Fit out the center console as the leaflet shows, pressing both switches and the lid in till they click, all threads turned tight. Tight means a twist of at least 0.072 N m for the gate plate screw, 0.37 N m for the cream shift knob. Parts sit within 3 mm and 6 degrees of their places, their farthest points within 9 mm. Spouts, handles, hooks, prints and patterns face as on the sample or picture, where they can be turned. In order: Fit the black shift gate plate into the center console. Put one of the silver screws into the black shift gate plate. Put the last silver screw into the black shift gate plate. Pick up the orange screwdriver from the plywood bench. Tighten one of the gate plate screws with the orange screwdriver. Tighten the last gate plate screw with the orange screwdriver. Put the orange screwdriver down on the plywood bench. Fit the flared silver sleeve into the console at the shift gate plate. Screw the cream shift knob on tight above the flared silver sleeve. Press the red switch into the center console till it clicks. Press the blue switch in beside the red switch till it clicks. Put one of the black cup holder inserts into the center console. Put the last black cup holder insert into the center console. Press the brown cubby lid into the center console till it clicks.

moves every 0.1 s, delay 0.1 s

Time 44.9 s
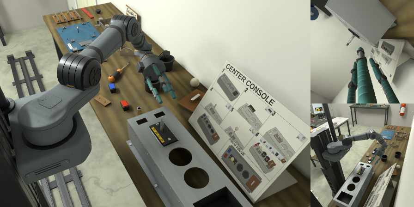C541 R511671460539514409509598518050e469616490

R497502539500472500500
R493502539500472501500
R488504539500473501500
R485505541500473502500
R482505543500473503500
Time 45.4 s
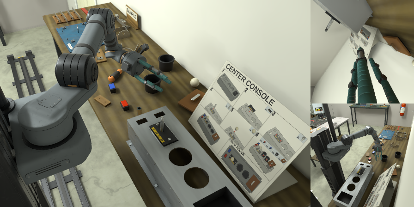C541 R508672482580513441498598519050e448612495

R478506544500473503500
R475507545499473504500
R473508544498473504500
R471508541498474505500
R470509539498474506500
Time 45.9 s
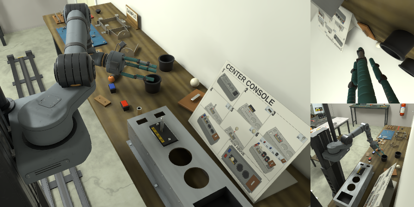C541 R495676506598518488484598513050e427607494

R469509536498473506500
R468509532497473506500
R468509529495474507500
R466510526494474507500
R465510523494475507500
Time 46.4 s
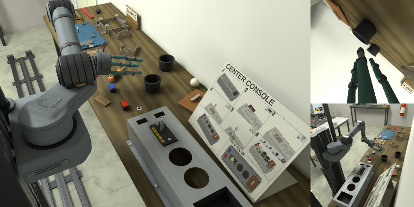C541 R477681525589530535470595494050e416601489

R462511521494476507500
R459513519494478506500
R457514518493479506500
R464515515491479505500
R473514511491479505500
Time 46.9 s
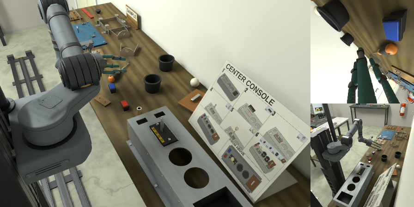C541 R455688536561545565467589469050e413595483

R485511506493483504500
R495507502496489503500
R499504501498494502500
hold
hold
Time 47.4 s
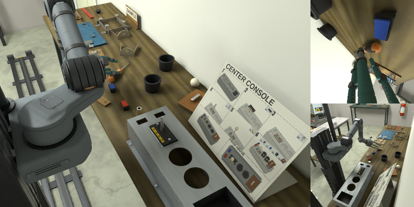C541 R447693538540556573473583451050e420593481

hold
hold
hold
R500504500500501500500
R499508500500502500500
R499511501
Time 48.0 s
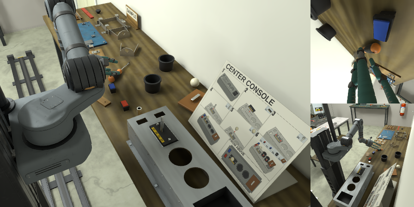C541 R447694538540556572473583451050e420593481

R499513500
R500513500
R500512500500500500484
R500510500
R499508500
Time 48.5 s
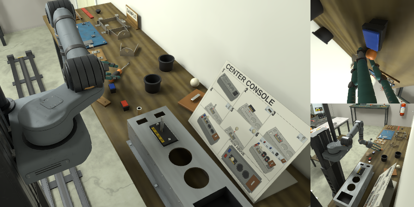C541 R447701539541556572472583452049e418600483

R499505500
R500503500
hold
hold
R500503500499499500505
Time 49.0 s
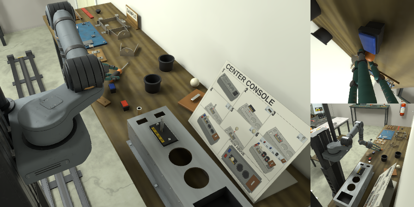C541 R447702539541555572472583452039e418602484

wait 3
R500503500499500500500
hold
hold
R496502502499502500500
R493502503498504500500
R489502505498505500500
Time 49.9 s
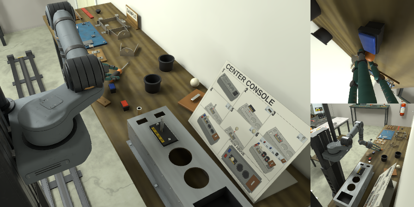C541 R447702539542555572471583452039e417602484

R489502505499506500500
R490502505500506500500
R491503505500505500511
R494503503499503500500
hold
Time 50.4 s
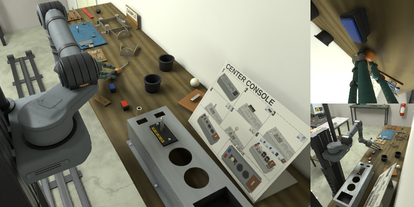C541 R442702541550556567467583455039e409602485

hold
R501500499501500500500
R501500500503499498500
R500500500506498496500
R499499500509498494500
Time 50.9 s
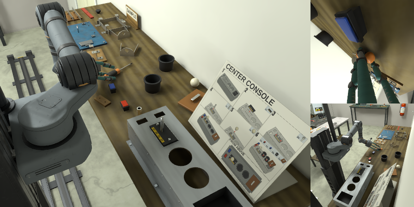C541 R441703541551554567467584456050e408604486

R499499499511498492500
R498500499512497491500
R498500499513497491500
R499499498513497491500
R499499498512497491500
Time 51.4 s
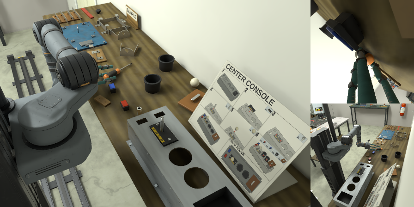C541 R441703541554532578482595474050e402620484

R499499498510498493500
R499500499507498495500
R499500500504499497500
hold
hold
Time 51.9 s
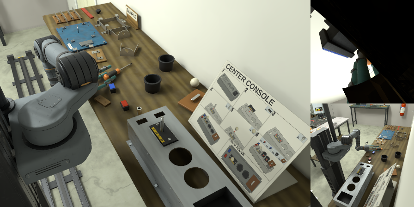C541 R440702540553513584493599489050e400633481

hold
R501502500499503501500
R501502501498506502500
R501501502497507502500
R500501501497506502472
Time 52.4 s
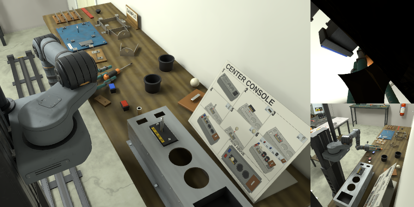C541 R441702540557515581491599487050e399632482

R501500500498504501500
R500501500
R500501500
hold
hold
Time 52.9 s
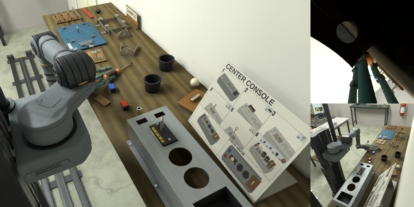C541 R441703541561519577489598485040e397630483

hold
hold
hold
hold
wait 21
R500495500
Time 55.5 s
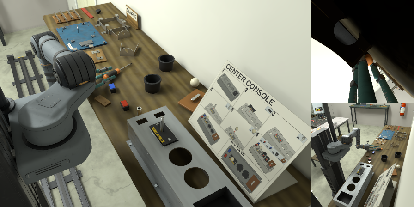C541 R441703541561519577489598485039e397630483

R501489499500502501500
R505483493502509502500
R509480484503516502500
R515479473503518502500
R521480463503517501500
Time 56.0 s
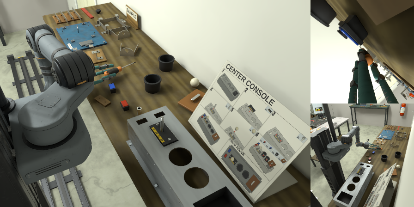C541 R444695536572519567484598489039e395623483

R525480459503515501500
R526480458502514501500
R526480458502515502500
R525480458503517502500
R525481457504518502500
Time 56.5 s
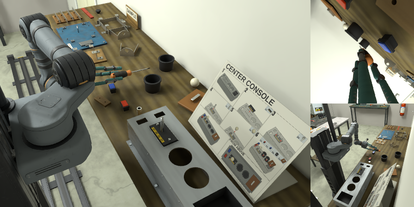C541 R457684514587520545478598499039e394612480

R525481456504519502500
R525481456503519502500
R525480457503519502500e519477497
R526480457504519503500
R525481457504518503500
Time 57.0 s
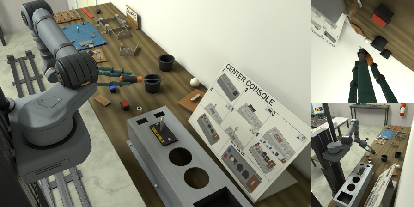C541 R471674490596523515475596513039e400599479

R524481456503518502500
R523481457503518502500
R524481457504519503500
R524482458505518503500
R522483461504516502500
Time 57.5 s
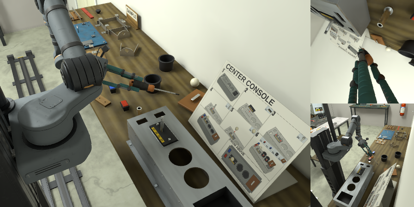C541 R484664467594530484475593529039e415584476

R518485466503514501500
R513489476502511501500e525487490
R508493486501507500500e517493491
R504497493
hold
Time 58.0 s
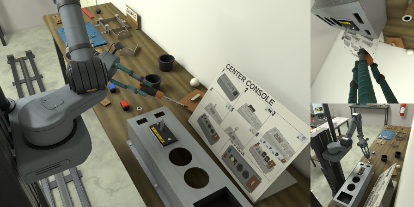C541 R492657453588534467480590538039e430574470

hold
hold
hold
hold
hold
hold
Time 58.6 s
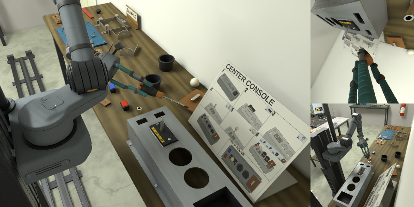C541 R492657453588533467480590538039e430574470

B500501500
B500503500
B500504500
B500505501
B500507501
B500508500
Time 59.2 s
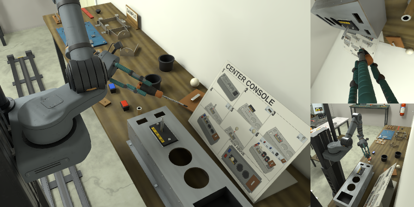C541 R492658454588533467480590538039e430574471

B500509500
B500509501
B500510501
B500510501
B500510501
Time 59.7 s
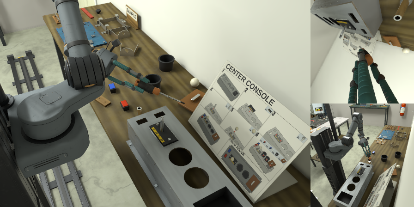C541 R489657459589533468480590538039e427574475

B500510500
B500509500
B500508501
B500507501
B500507500
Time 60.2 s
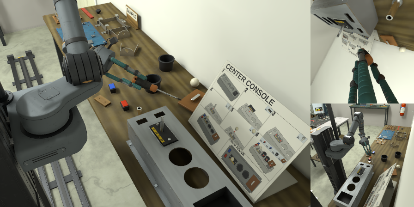C541 R486658464589533468480590538039e424574480

B500505500
B500503500
B500502500
hold
B500501500
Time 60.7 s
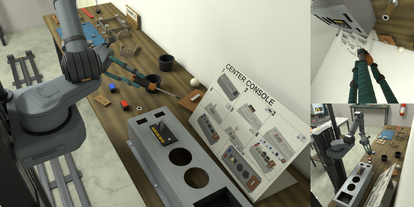C541 R485657466589533468480590538039e423574482

B500503501
B499504501
B499506500
R499499500 B501507500
B501508501
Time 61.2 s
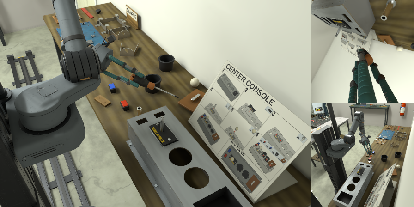C541 R484657467589533468480590538039e422574484

B499509501
B499510501
B500510500
B500510500
B500510501
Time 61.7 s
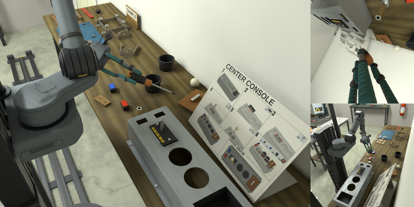C541 R481657472589533468479590538039e419574488

B500509501
B500509501
B500508500
B500507500
B500506501
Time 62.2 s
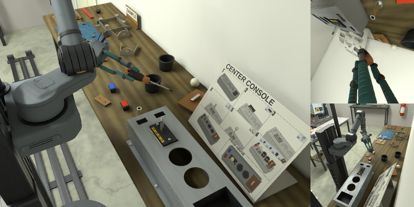C541 R479657477589533468479590537039e417574493

B500505501
B500503500
hold
hold
hold
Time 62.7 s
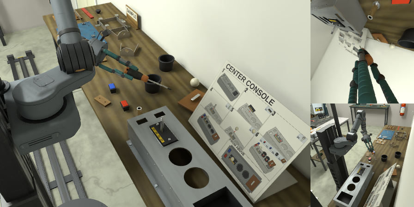C541 R478657479589533469479590537039e416574495

hold
hold
hold
hold
hold
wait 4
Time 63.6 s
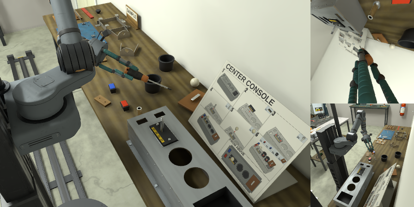C541 R478657479589533469479590537039e416574495

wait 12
R500497499501504501500
R500494498503509502500
R500492496506517503500
R501491493508523503500
R503491488509525504500
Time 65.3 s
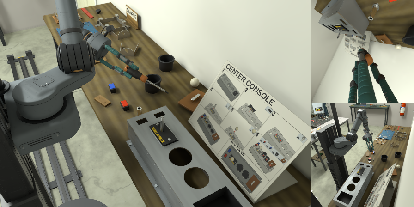C541 R478655477580540454484587547039e422570493

R505491483509526504500
R508490478510526503500
R510489474511525502500
R512488470512525502500
R513488466512525502500
